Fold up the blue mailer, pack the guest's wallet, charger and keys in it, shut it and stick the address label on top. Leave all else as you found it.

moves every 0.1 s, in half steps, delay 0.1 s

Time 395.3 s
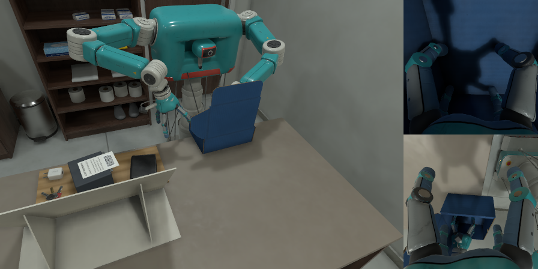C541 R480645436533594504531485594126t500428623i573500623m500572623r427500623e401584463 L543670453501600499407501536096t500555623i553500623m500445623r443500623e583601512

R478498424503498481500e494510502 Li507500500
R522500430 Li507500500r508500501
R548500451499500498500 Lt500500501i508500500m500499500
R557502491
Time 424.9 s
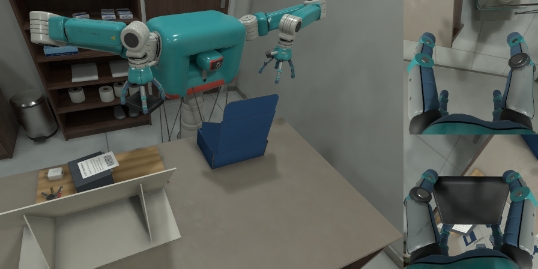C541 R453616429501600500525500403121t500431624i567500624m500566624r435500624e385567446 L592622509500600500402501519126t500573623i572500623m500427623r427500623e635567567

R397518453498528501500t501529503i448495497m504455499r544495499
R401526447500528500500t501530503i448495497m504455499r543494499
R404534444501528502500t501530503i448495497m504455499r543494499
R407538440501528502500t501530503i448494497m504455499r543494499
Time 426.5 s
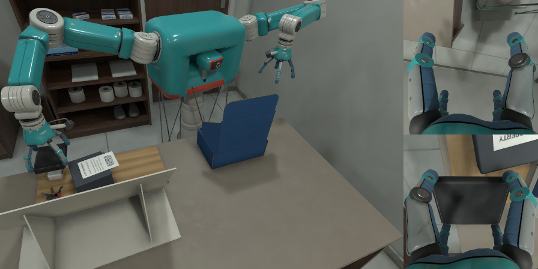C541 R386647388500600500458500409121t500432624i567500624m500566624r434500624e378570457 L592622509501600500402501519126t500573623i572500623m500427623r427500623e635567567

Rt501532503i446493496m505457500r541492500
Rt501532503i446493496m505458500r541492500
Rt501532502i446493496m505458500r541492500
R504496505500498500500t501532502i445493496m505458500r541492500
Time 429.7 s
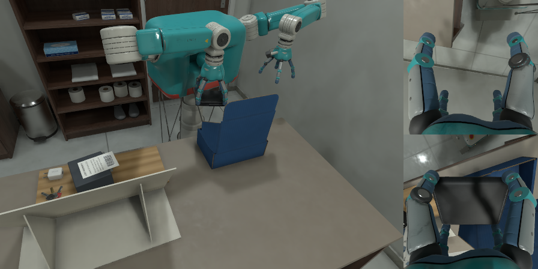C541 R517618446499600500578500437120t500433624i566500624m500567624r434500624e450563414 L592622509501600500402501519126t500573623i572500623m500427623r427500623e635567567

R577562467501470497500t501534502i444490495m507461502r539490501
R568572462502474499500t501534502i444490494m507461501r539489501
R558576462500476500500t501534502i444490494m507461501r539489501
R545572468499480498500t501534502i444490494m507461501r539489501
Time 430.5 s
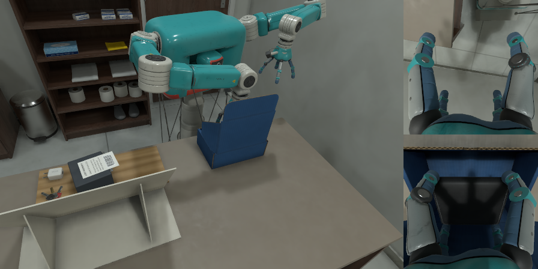C541 R540645434500600500593500463120t500433624i566500624m500567624r434500624e471581413 L592622509501600500402501519126t500573623i572500623m500427623r427500623e635567567

Rt501534502i444490495m507462502r539489501
R498500501t501534502i444490495m507462502r539489501
Rt501534502i444490495m507462502r539489501
Rt501534502i444490495m507462502r539489501
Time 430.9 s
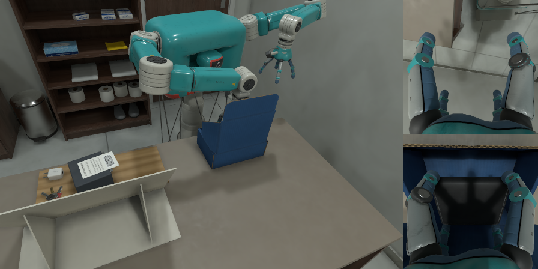C541 R540647434500600500593500463120t500433624i566500624m500567624r434500624e471582413 L592622509501600500402501519126t500573623i572500623m500427623r427500623e635567567

Rt501534502i445490495m507462502r539489501
Rt501534502i445490495m507462502r539489501
R496498502t501534502i444490495m507462502r539489501
Rt501534502i444490494m507462502r539489501
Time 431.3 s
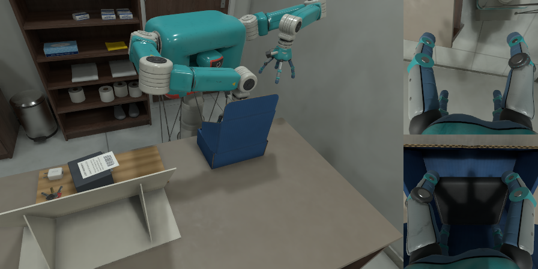C541 R540647434500600500593500463120t500433624i566500624m500567624r434500624e471582413 L592622509501600500402501519126t500573623i572500623m500427623r427500623e635567567

Rt501534502i444490495m507462502r538489501
Rt501534502i445489495m507462502r538489501
Rt501535502i445489495m507462502r538488501
R501500502t501535502i444489494m507462502r538488501
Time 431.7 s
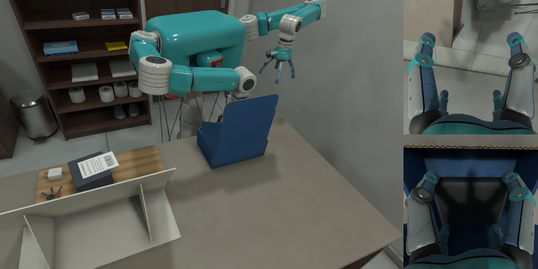C541 R540647434500600500593500463120t500433624i566500624m500567624r433500624e471582413 L592622509501600500402501519126t500573623i572500623m500427623r427500623e635567567

R501516502t501534502i444489494m507462502r538488501
R498538501t501534502i444489494m507462502r539488501
R498562501t501534502i444489494m507462502r538488501
R498576501t501534502i444489494m507463502r538488501
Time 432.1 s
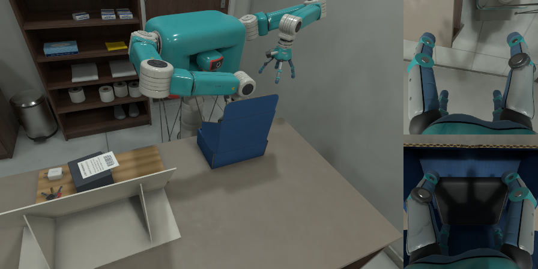C541 R540653434500600500593500463120t500433624i566500624m500567624r433500624e472585413 L592622509501600500402501519126t500573623i572500623m500427623r427500623e635567567

R499572503t501534502i444489494m507463502r538488501
R501554502t501534502i444489494m507463502r538488501
R501534502t501534502i444489494m507463502r538488501
R498518501t501534502i444489494m507463502r538488501
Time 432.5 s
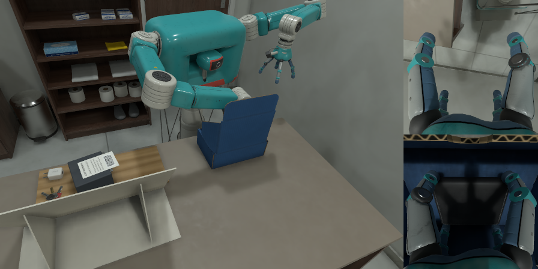C541 R540668434500600500593500463120t500433624i566500624m500567624r433500624e473594413 L592622509501600500402501519126t500573623i572500623m500427623r427500623e635567567

R498506501t501534502i444489494m507463502r538488501
Rt501535502i444489494m507463502r538488501
Rt501535501i444489494m507463502r538488501
Rt501535501i445489494m507463502r538488501
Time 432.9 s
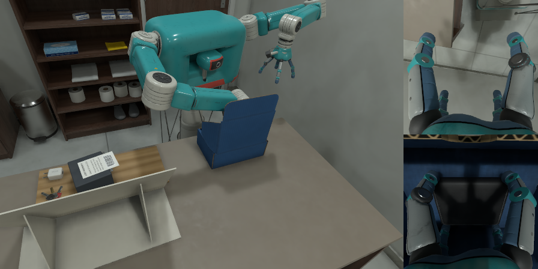C541 R540669434500600500593500463120t500433624i566500624m500567624r433500624e473595413 L592622509501600500402501519126t500573623i572500623m500427623r427500623e635567567

Rt501527503i455495499m503472503r531495503
R498498501t501509502i486497503m502491502r510497502
R498496501t500499500i501500500m500501500r499500500
R498494501t500498500i502500500m500502500r498500500
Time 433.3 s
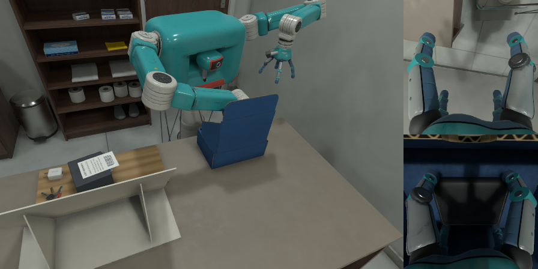C541 R540669434500600500593500463123t500432624i568500624m500569623r432500623e473595413 L592622509501600500402501519126t500573623i572500623m500427623r427500623e635567567

Rt500498501i502500501m500502501r498500501
Rt500498500i502500500m500502500r497500500
R500494500t500494497i506500497m500506497r494500497
R500482500t500493496i507500497m500507496r493500496
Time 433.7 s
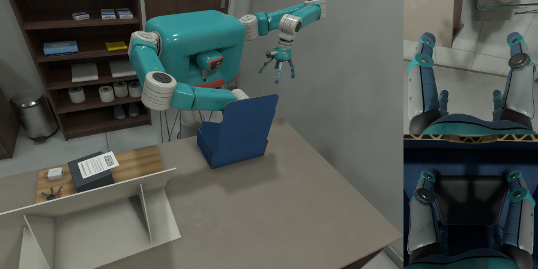C541 R540668434500600500593500463126t500427624i572500623m500573623r427500623e473595413 L592622509501600500402501519126t500573623i572500623m500427623r427500623e635567567

R498468501i507500497e497476499
R499452503t500499499i502500499m500501499r498500499
R499446503
R499464503m500499501r501500501
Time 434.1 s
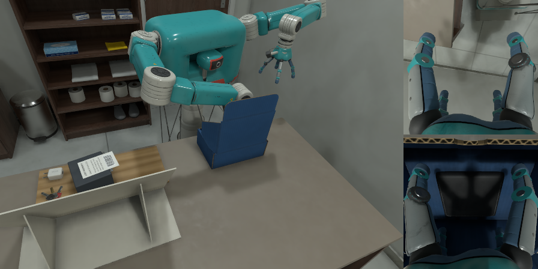C541 R540661434500600500593500463126t500422620i578500621m500578620r422500620e473591413 L592622509501600500402501519126t500573623i572500623m500427623r427500623e635566567

R498486501
hold
hold
R499488503t500504502i496500502m500495502r506500502
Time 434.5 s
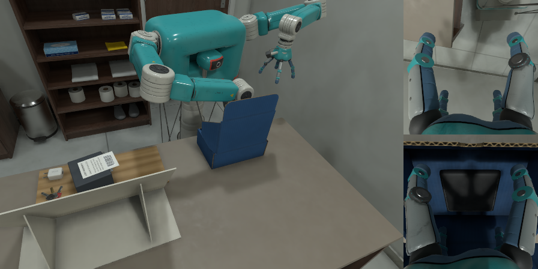C541 R540658434500600500593500463126t500422620i577500621m500578621r422500621e472589413 L592622509501600500402501519126t500573623i572500623m500427623r427500623e635566567

R497476503500502500500t500512503i488500503m500487503r514500503
R490458507500506500500i488500502m500487502r513500502
R480442515500510500500i489500501m500488501r512500501
R468424522498514501500t500503500i488500500m500488500r511500500
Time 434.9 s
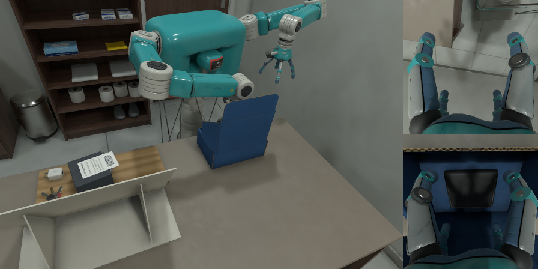C541 R539652435500600500592500460118t500433623i566500623m500565623r435500623e471586413 L592622509501600500402501519126t500573623i572500623m500427623r427500623e635566567

R460412528498518501500t500503500i488500500m500488500r511500500
R452406534500524500500t500508500i489500500m500488500r511500500e461440501
R442404538500528500500t500509500i488500500m500488500r511500500e457436506
R437408536501528502500t500509500i488500500m500489500r511500500e449438507
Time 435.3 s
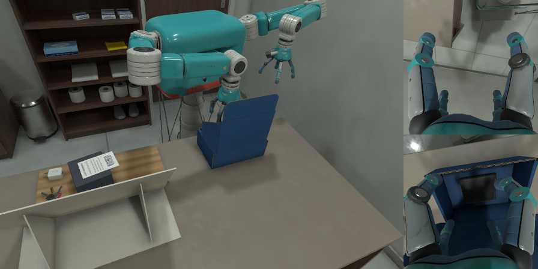C541 R530634441501600499585499447097t500440624i552500623m500551623r448500623e464575412 L592622509500600500402501519126t500573623i572500623m500427623r427500623e635566567

R432418529501528502500t500509500i495500500m500495500r504500500
R424434515500528500500t500509500i495500500m500496500r505500500
R414452502500528500500t500509500
R401470488503528501500t500500499i496500500m500495500r504500500
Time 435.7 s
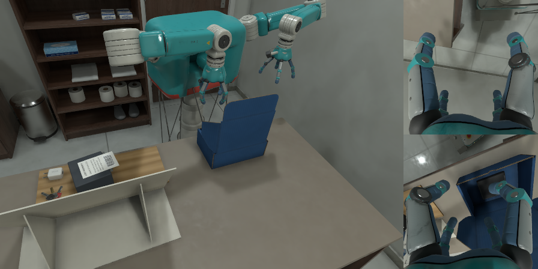C541 R514618446501600499572499430078t500452624i544500623m500543623r456500623e451564414 L592622509500600500402501519126t500573623i572500623m500427623r427500623e635567567

R392484477501528502500t500509499i481500496m500481496r519500496
R390494471501528502500t500502500i498500500m500499500r502500500
R386498469500528500500t500514498i487500497m500487497r513500497
R386500469500526500500t500501500i509500501m500509501r491500501
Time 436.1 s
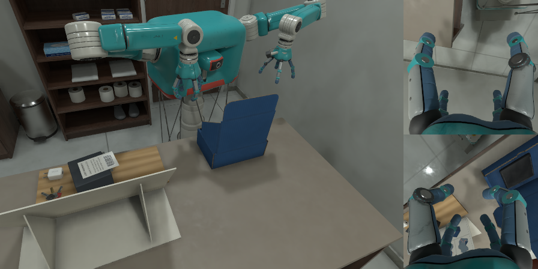C541 R492615441501600500555500417063t500458623i534500622m500534622r466500622e426563417 L592622509500600500402500519126t500573623i572500623m500427623r427500623e635567567

R386498469501528502500m500508501
R388496468501528502500
R385498467500528500500
R385500467500528500500t500499500
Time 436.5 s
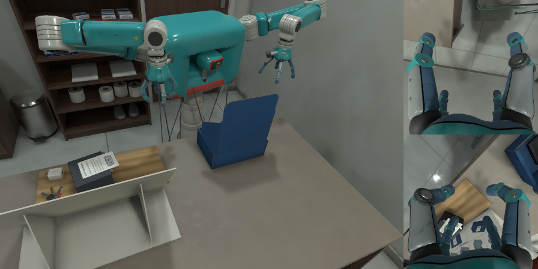C541 R467615433501600500537500407068t500459623i541500623m500541623r459500623e397565432 L592622509500600500402500519126t500573623i572500623m500427623r427500623e635567567

R387502466499528503500
R394508461499528503500e441512595
R396514456500528500500e455512587
R401524451500528500500e469510570
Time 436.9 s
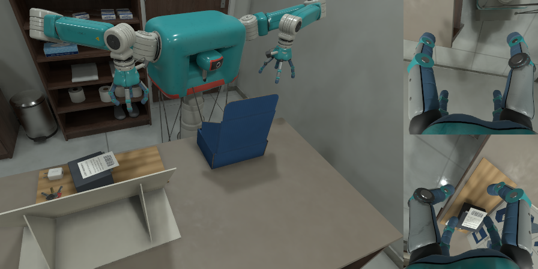C541 R443617425500600500517500401069t500458623i542500623m500541623r458500623e379568455 L592622509500600500402501519126t500573623i572500623m500427623r427500623e635567567

R403532446500528500500
R409536441498528501500
R410538439498528501500
R411540440500528500500
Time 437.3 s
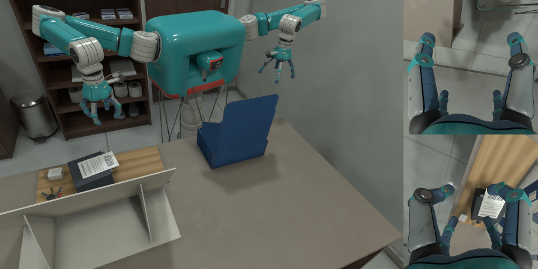C541 R423624413501600500496500400069t500458623i542500623m500541623r458500623e375569468 L592622509501600500402501519126t500573623i572500623m500427623r427500623e635567567

R408542439500528500500
R408542439499528503500e503504486
R411542440499528503500e503510477
R417542444498526501500e507506471
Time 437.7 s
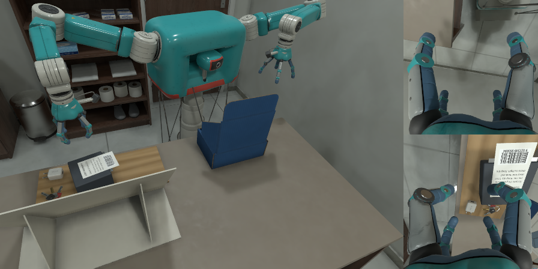C541 R403634400500600500475501403069t500458623i542500623m500541623r458500623e375568467 L592622509501600500402501519126t500573623i572500623m500427623r427500623e635567567

R424544450498524501500
R439542461500518500500
R457536471500514500500
R473528483498508501500
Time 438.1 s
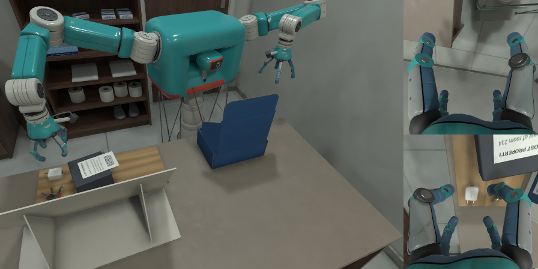C541 R388644390500600501460501408069t500458623i542500623m500541623r458500623e377569460 L592622509501600500402501519126t500573623i572500623m500427623r427500623e635567567

R488518492498504501500
R497508497
hold
hold
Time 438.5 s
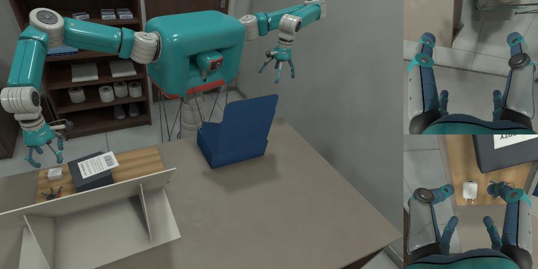C541 R385647388500600500458500409069t500458623i542500623m500541623r458500623e378570457 L592622509501600500402501519126t500573623i572500623m500427623r427500623e635567567

hold
hold
R489518500500504500500
R483542501500508500500
R487562501
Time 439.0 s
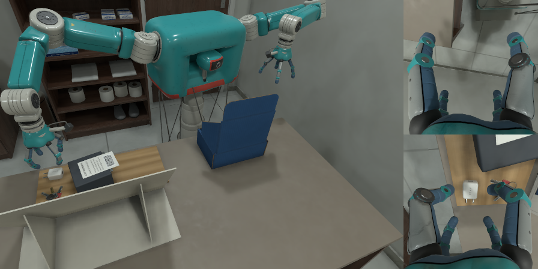C541 R384650388500600500456500410069t500458623i542500623m500541623r458500623e378570456 L592622509501600500402501519126t500573623i572500623m500427623r427500623e635567567

R496572500
R500566500
R500550500
R500532500
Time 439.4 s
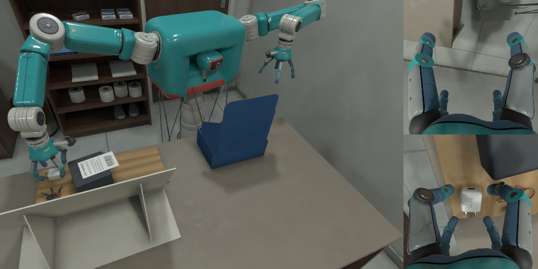C541 R383665388500600500455500411069t500458623i542500623m500541623r458500623e381572450 L592622509501600500402501519126t500573623i572500623m500427623r427500623e635567567

R499518503
R499508503
hold
R500498500
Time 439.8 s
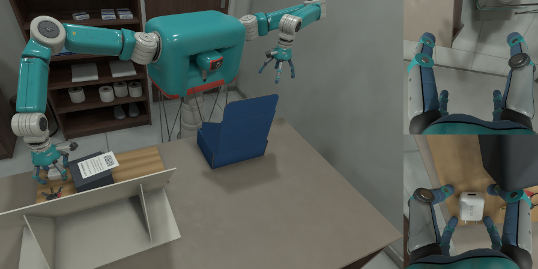C541 R383669389500600500455500411069t500458623i542500623m500541623r458500623e382573448 L592622509501600500402501519126t500573623i572500623m500427623r427500623e635567567

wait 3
Rt500505500i495500500m500495500r505500500
hold
Rt500505500i495500500m500495500r505500500
Rt500505500i495500500m500495500r505500500
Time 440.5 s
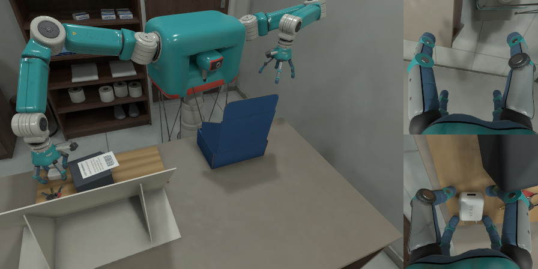C541 R383669388500600500455500411062t500463623i538500623m500538623r462500623e382573447 L592622509501600500402501519126t500573623i572500623m500427623r427500623e635567567

Rt500505500i495500500m500495500r505500500
Rt500505500i495500500m500495500r505500500
Rt500505500i495500500m500495500r505500500
Rt500505500i496500500m500495500r505500500
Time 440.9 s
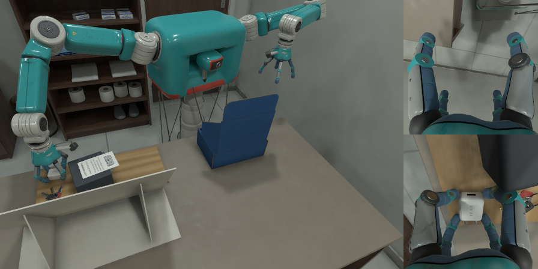C541 R383669388500600500455500411050t500469623i533500623m500532623r467500623e382573447 L592622509501600500402501519126t500573623i572500623m500427623r427500623e635567567

Rt500502500i495500500m500495500r505500500
Rt500499500i501500500m500499500r505500500
Rt500507498i491500497m500491497r508500497
Rt500518493i476500490m500476489r523500490
Rt500527486i463500480m500464479r535500480
Rt500528485i462500478m500462477r536500478
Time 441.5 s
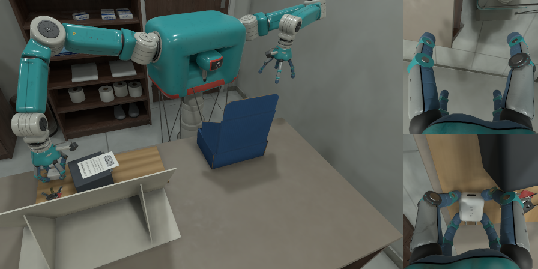C541 R383669388500600500455500411043t500472623i530500622m500528622r472500622e382573448 L592622509501600500402501519126t500573623i572500623m500427623r427500623e635567567

Rt500527486m500463478
R500496500i463500479
Rr535500479
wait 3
R499488503
R499476503
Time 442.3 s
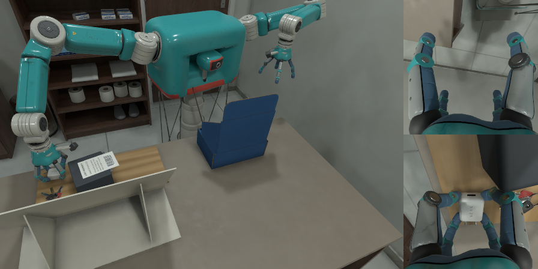C541 R383668388500600500455500411042t500472622i529500622m500528622r473500622e382573447 L592622509501600500402501519126t500573623i572500623m500427623r427500623e635567567

R500458500
R500442500
R506428504500498500500
R516418511500494500500
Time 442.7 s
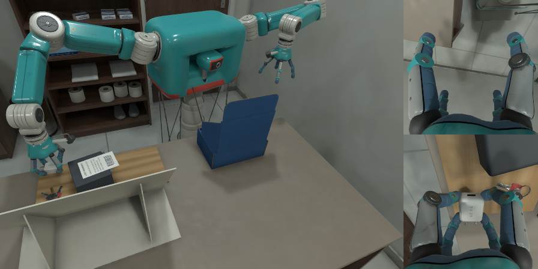C541 R383659388500600500455500411042t500472622i529500622m500528622r473500622e380571451 L592622509501600500402501519126t500573623i572500623m500427623r427500623e635567567

R531418517500488500500e483496540
R550424524500482500500
R570442531500476500500
R587456539500470500500
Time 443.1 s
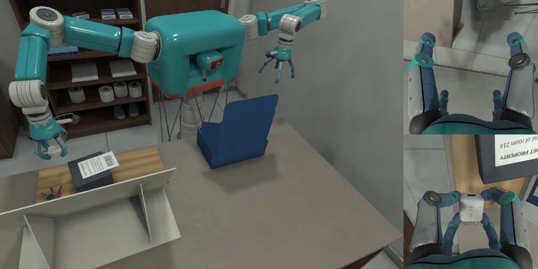C541 R391643392500600499464499407042t500472622i529500622m500528622r473500622e377569460 L592622509501600500402501519126t500573623i572500623m500427623r427500623e635567567

R601472543500466500500
R609484546502466499500
R612494547502466499500
R615498549502466499500e508506473
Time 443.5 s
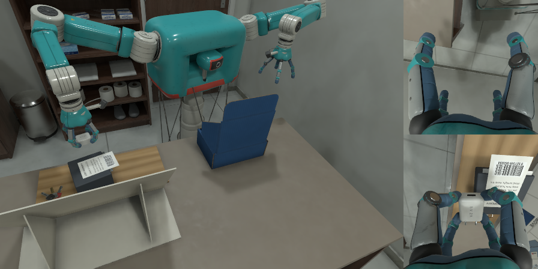C541 R414638402500600500488500401042t500472622i529500622m500528622r473500622e376568463 L592622509501600500402501519126t500573623i572500623m500427623r427500623e635567567

R614498547500466500500e515508459
R612498547500466500500
R613498549502464499500
R612498547501466497500
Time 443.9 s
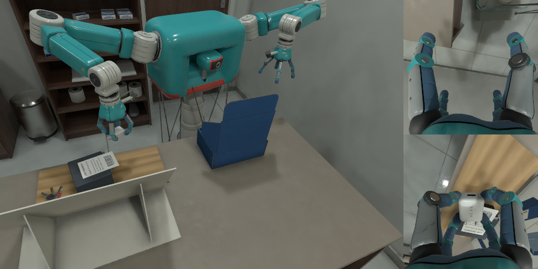C541 R438638412499600500514500401042t500472622i529500622m500528622r473500622e379569454 L592622509501600500402501519126t500573623i572500623m500427623r427500623e635567567

R612498547499466498500
R613498549500466500500
R612500552500466500500m501463479
R607500556502466499500e592498416
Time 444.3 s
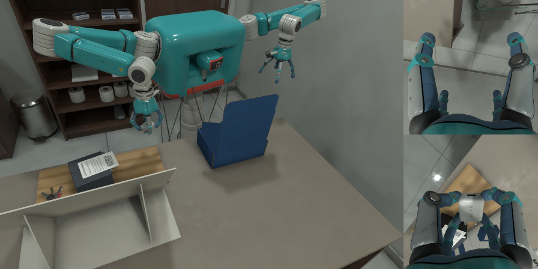C541 R463638422499600500539500408042t500472622i529500622m500528622r473500622e391569437 L592622509501600500402501519126t500573623i572500623m500427623r427500623e635567567

R606500559501466497500
R604498560499466498500
R605498557500466500500m501464479
R609498551500466500500m501464479
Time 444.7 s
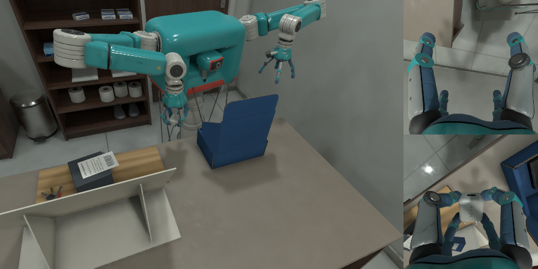C541 R486639435500600500561500421042t500472622i529500622m500528622r473500622e413569420 L592622509501600500402501519126t500573623i572500623m500427623r427500623e635567567

R614500542500466500500m501464479e641504463
R615500533502466499500m501464479e635502481
R618498521501466497500m501464479
R618500506499468498500m501464479
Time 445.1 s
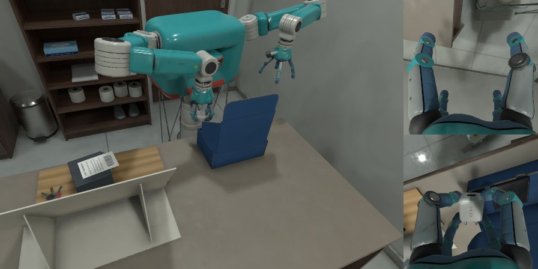C541 R511639443499600500579501439042t500472622i529500622m500528622r473500622e444570412 L592622509501600500402501519126t500573623i572500623m500427623r427500623e635567567

R614504492499472498500m501464479
R612504482499474498500m501464479
R597504478500478500500m502464479
R577504477500484500500m502464479
